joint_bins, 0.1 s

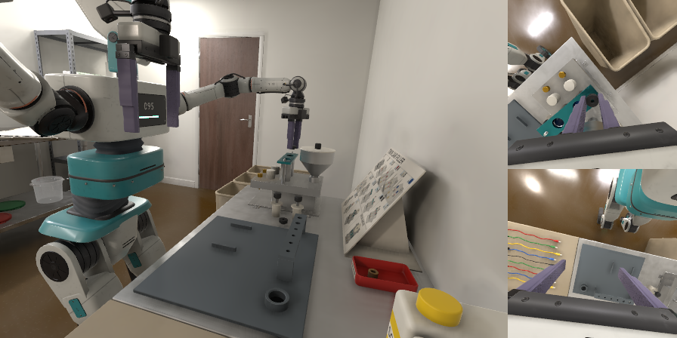R joints 144 55 -105 112 129 -106 58, 331 -252 347, 0 0 -100, 0 100 0, 128. L joints 121 44 -125 56 -66 92 150, 559 431 228, 0 1 -100, 59 81 1, 28. Torso joints 352. Base. Camera 637 -724 394, -20 95 -24, 97 22 6

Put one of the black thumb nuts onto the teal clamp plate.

128 128 128 128 128 128 128 255 127 129 128 130 128 126 128 0 128 128 128 128
